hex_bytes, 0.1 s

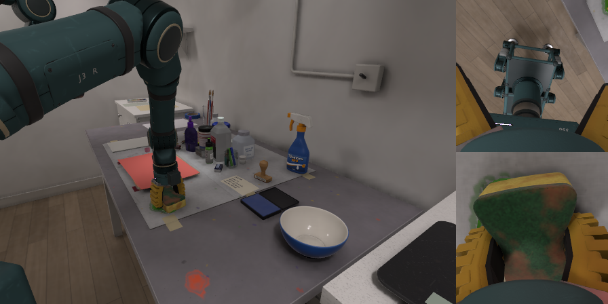R -179 409 665, 0 100 0, 74 0 67, 49. L -428 100 634, 0 100 0, 98 0 -21, 87. Camera 427, 0 36 93, 100 0 0

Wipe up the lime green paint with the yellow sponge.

81582A7F9800800800794800800800800800800009
